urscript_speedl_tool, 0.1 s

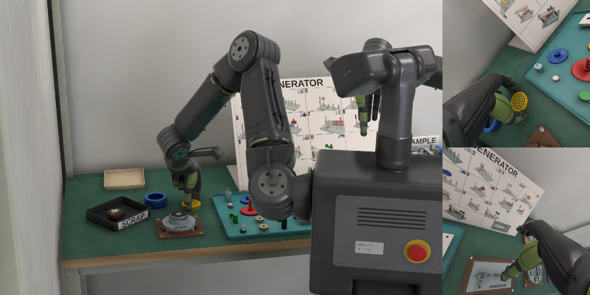R 348 575 1730, 0 100 0, 17 0 98, 96, tips 15 -12 123, 21 106 124, 4 106 125, -13 107 122, -28 104 102. L -81 776 1720, 0 100 0, -17 0 -98, 43, tips 15 -16 124, 24 -74 125, 7 -75 125, -10 -40 65, -21 -39 59. Base. Camera 1571, 0 34 94, 100 1 0

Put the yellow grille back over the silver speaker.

speedl(in_tool([0.000, 0.000, 0.000, 0.00, 0.00, 0.00]), a=5) # right
rq_move(0) # right
set_thumb([0.000, 0.000, 0.000]) # right
set_index([0.000, 0.000, 0.000]) # right
set_middle([0.000, 0.000, 0.000]) # right
set_ring([0.000, 0.000, 0.000]) # right
set_little([0.000, 0.000, 0.000]) # right
speedl(in_tool([-0.001, 0.002, -0.046, 0.00, 0.00, 0.00]), a=5) # left
rq_move(182) # left
set_thumb([0.000, 0.000, 0.000]) # left
set_index([0.000, 0.000, 0.000]) # left
set_middle([0.000, 0.000, 0.000]) # left
set_ring([0.000, 0.000, 0.000]) # left
set_little([0.000, 0.000, 0.000]) # left
set_base([0.000, 0.000, 0.00])
